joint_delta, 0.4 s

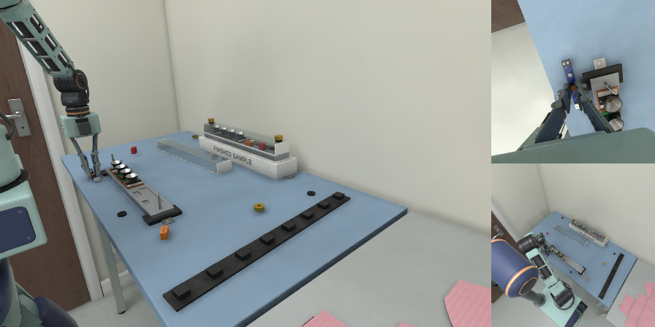R joints -75 45 -19 101 22 37 -44, 274 441 25, 0 0 -100, 100 -3 0, 12. Torso joints 409. Base. Camera 97 -579 355, 59 73 -34, 77 -64 -4

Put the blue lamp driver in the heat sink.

R486441480506474550525488
